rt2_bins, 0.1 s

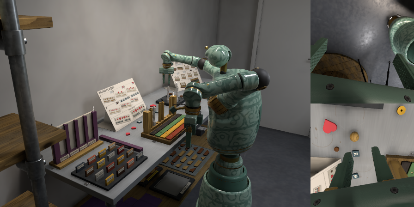R 545 -423 230, 0 0 -100, -100 -6 0, 32. L 175 563 275, 0 1 -100, 0 -100 -1, 110. Base. Camera 13 1641 839, 27 -90 -35, -96 -29 0

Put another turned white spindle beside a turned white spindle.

0 129 110 124 128 128 114 181 128 128 128 128 128 128 0 128 128 128
